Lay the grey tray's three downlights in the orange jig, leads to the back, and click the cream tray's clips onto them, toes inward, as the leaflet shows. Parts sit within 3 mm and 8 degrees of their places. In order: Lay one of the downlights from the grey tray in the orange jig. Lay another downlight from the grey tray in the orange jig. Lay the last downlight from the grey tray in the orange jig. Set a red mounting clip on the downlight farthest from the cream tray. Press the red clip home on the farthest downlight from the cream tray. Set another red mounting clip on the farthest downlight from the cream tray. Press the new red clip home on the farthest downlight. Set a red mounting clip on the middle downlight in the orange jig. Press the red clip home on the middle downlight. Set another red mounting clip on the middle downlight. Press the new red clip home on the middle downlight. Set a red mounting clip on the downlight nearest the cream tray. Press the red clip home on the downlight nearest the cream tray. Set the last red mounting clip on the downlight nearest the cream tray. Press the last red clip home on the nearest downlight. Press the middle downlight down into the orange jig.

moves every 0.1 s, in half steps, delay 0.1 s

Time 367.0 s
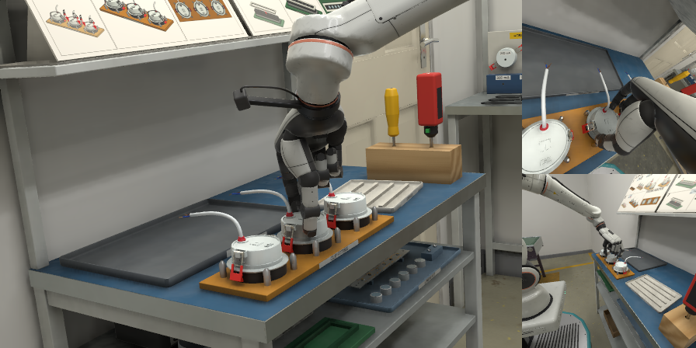C513 R510581519502600495485505599042t522522676i521608670m509564589r486561579l469560572e618483471

Rt500499501i500500501
Rt501498501i500501503
Rt502498500i501501504
Rt501498500i500501505
Rt498497500i500502504
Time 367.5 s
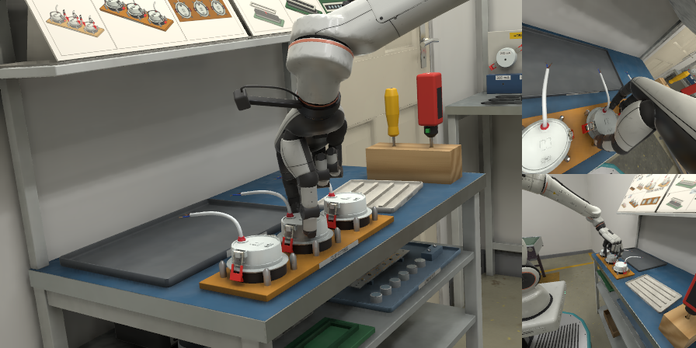C513 R510581519502600495485505599047t523519677i521611676m509564589r486561579l469560572e618483471

Rt498499500
Ri500503501m500499506r500500504l500499502
Ri500503500m500499508r500500505l501497507
Ri500504500m500499508r500500505l501497507
Rr500499503
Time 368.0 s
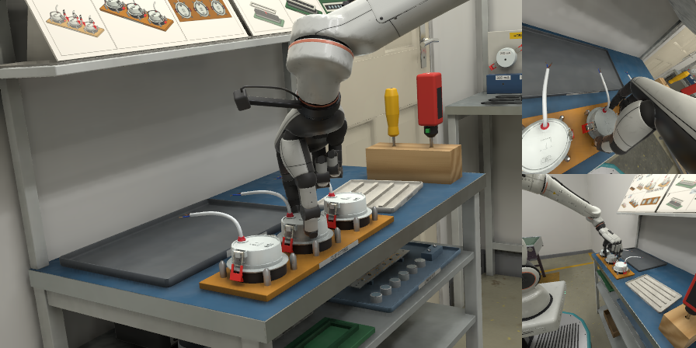C513 R510581519502600496485505599048t521518677i521613678m509563596r486561584l469557577e618483471

Ri500503500
Rr500499501
Rm500500501r500498503l501500501
Ri500499500m500500504r500497505l501500502
Rm500500505r500498505l501500502
Rl500500502
